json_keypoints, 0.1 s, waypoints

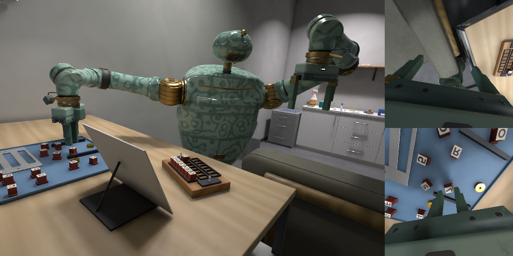R 317 -589 55, -1 0 -100, -97 24 1, 25. L 512 142 231, 0 0 -100, 0 -100 0, 110. Base. Camera 1079 -331 301, -95 20 -24, 19 98 6
{"right": {"points": [317.4, -589.7, 174.6, 338.2, -594.7, 54.5, 294.9, -583.8, 54.8]}, "left": {"points": [512.3, 142.5, 351.3, 512.2, 77.5, 231.3, 512.1, 207.5, 231.4]}, "base": [0.0, 0.0, 0.000]}

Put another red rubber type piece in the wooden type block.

{"right": {"points": [318.3, -589.1, 153.1, 339.0, -594.1, 32.9, 295.7, -583.4, 33.3]}, "left": {"points": [512.3, 142.5, 351.3, 512.2, 77.5, 231.3, 512.1, 207.5, 231.3]}, "base": [-0.5, 0.0, 0.000]}
